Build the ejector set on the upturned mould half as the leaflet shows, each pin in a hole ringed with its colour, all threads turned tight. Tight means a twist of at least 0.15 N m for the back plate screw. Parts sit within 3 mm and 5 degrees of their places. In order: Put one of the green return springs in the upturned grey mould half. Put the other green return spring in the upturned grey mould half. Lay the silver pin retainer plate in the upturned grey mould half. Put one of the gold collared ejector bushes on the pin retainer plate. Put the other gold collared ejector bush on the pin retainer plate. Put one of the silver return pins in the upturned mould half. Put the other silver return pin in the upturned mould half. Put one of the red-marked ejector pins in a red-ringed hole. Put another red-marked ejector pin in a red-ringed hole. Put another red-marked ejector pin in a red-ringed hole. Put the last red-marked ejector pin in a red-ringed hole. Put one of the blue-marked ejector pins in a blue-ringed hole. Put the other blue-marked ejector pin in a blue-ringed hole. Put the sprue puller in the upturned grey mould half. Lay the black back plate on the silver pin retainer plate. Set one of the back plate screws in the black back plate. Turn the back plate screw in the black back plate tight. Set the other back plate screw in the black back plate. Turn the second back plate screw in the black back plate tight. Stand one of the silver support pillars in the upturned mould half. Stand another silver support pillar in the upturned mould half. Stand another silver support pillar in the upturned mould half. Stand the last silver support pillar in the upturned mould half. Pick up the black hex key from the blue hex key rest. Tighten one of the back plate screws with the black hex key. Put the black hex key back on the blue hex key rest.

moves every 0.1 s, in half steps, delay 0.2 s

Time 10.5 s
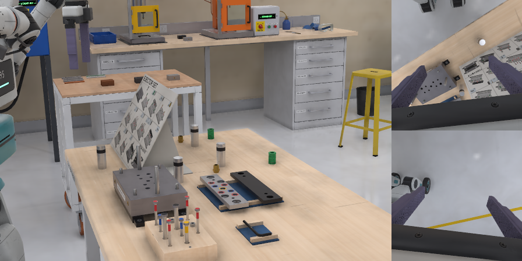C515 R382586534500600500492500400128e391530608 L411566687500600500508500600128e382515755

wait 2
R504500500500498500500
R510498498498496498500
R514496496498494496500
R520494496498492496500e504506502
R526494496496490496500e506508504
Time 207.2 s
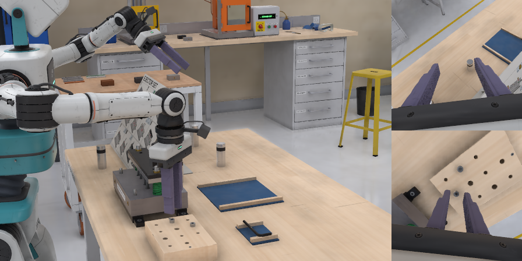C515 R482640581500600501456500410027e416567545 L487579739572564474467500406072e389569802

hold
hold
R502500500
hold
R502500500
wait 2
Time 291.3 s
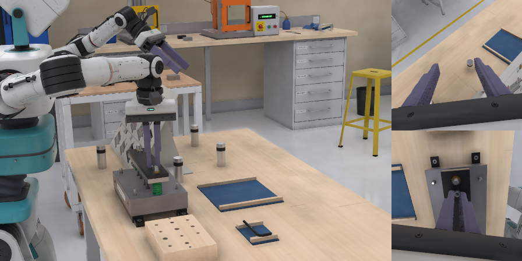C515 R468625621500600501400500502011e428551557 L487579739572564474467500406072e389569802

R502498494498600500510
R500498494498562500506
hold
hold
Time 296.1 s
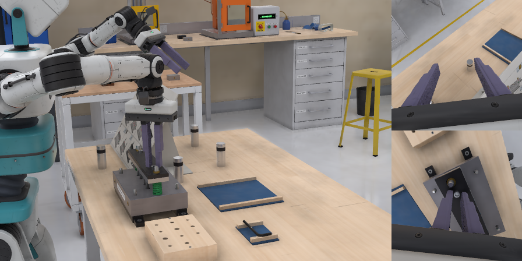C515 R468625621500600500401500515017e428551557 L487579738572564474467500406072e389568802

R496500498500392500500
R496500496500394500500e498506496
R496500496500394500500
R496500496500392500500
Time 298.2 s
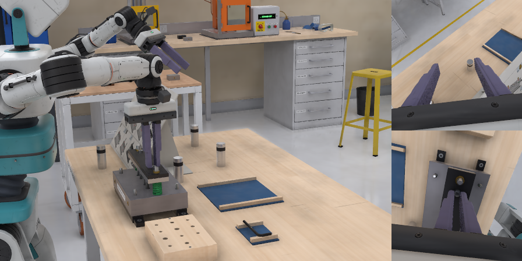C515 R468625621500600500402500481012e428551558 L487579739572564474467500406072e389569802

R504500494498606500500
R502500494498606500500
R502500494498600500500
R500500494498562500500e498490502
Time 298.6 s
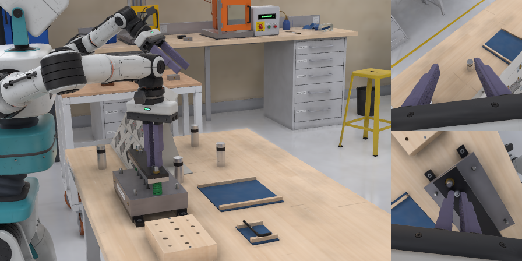C515 R469625621500600500414500550012e428550558 L487579739572564474467500406072e389568802

hold
hold
R496500498500500502500
hold
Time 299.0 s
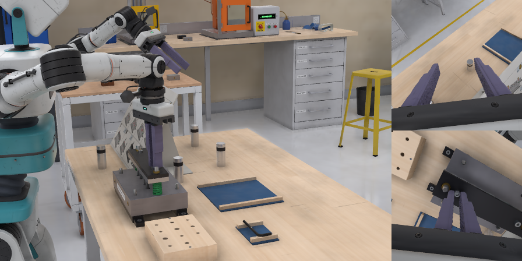C515 R470625621500600500438500579012e428548559 L487579739572564474467500406072e389568802

hold
R498500498500498500510
R498500498500490500505
R496500500500452500500
R494500500500414500500
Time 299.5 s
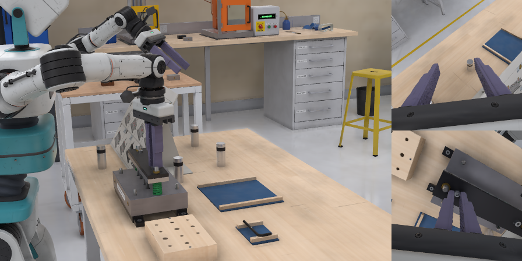C515 R470625621500600500439500579012e428548558 L487579739572564474467500406072e389568802

R494500500500396500500e500506498
R496500502500392500500
R494498502500392500500
R494500500500394500500
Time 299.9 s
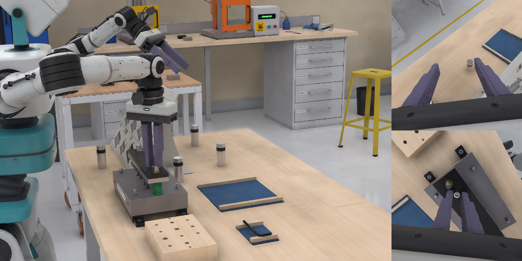C515 R469625621500600501406500535017e428550557 L487579738572564474467500406072e389568802

R496500498500394500500e498502498
R496500498500394500500
R496500498500394500500
R496500496500394500500
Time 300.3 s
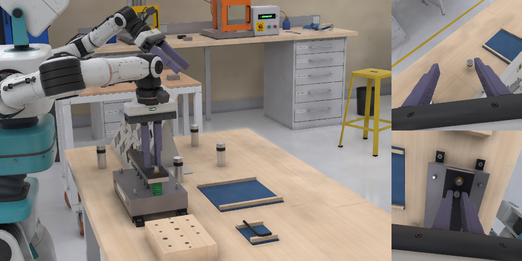C515 R468625621500600501410500455017e428552557 L487579738572564474467500406072e389569802

R498500496500392500500e498504496
R498500496500400500483
R498500498500440500500
R500502498500480500500
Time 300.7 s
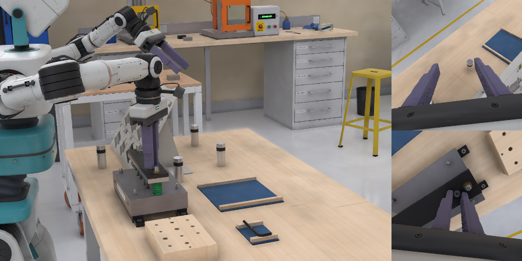C515 R467625620500600501472501404017e427554556 L487579738572564474467500406072e389569802

hold
R500500500
hold
R500500500500508500500
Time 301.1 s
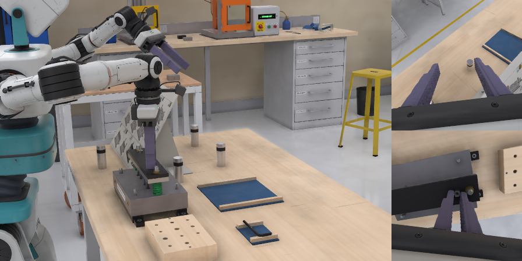C515 R467625620499600501499501400012e427554556 L487579738572564474467500406072e389569802

R500500502500546500500
R502500504500586500500
R502500504500602500500e502488506
R504500502500606500500
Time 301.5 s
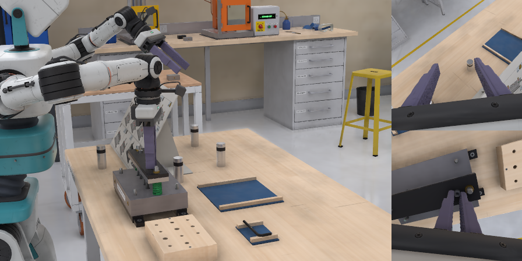C515 R467625620500600501483501401012e427554556 L487579739572564474467500406072e389569802

R504500502500606500500
R504500500500606500500e500488506
R504500500500608500500
R504500500500608500500
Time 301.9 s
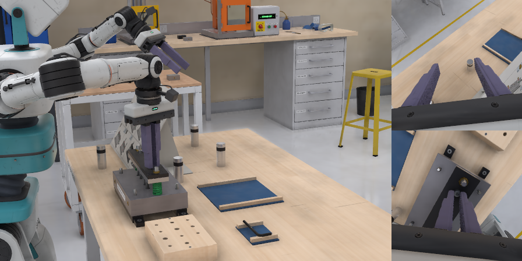C515 R468625621500600501418501443012e428553556 L487579739572564474467500406072e389568802

R504500498500606502500
R504500498500608500500e500490504
R504500498500608500500
R504498498500600500500e498486504
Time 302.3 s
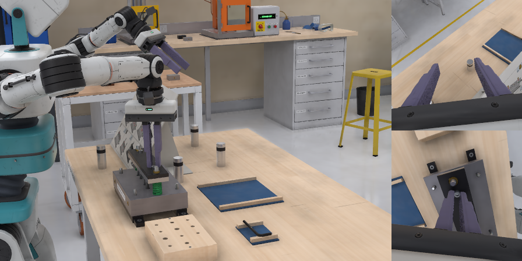C515 R469625621500600501402500521012e428551557 L487579739572564474467500406072e389569802

R502500498500562500500
hold
hold
R500500500500500500500
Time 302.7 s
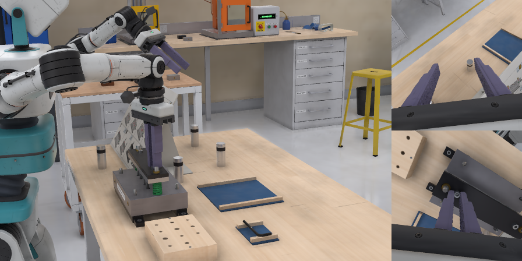C515 R469625620500600500437500578012e428548558 L487579738572564474467500406072e389568802

hold
R500500500500500500510
R500500500500500500506
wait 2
R504496496
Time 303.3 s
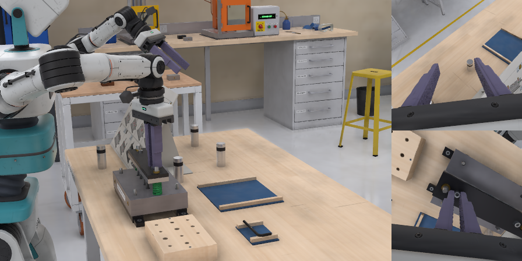C515 R469625621500600501438499579020e428548558 L487579739572564474467500406072e389568802

R504478496
R504456500
R510436508500498498500
R520434524502496496506
